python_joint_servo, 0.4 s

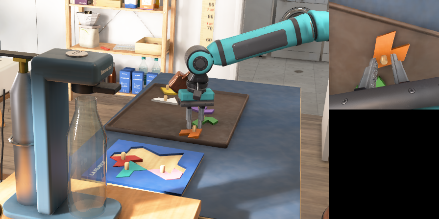R joints -15 17 91 0 72 83, 794 198 38, 0 0 -100, 93 38 0, 27. Camera 612 1732 633, 17 -93 -33, -98 -20 4
arm.servo_j([-0.265, 0.303, 1.584, -0.004, 1.251, 1.448])
arm.gripper.move(0.027)

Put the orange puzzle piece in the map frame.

arm.servo_j([-0.265, 0.306, 1.599, -0.004, 1.234, 1.449])
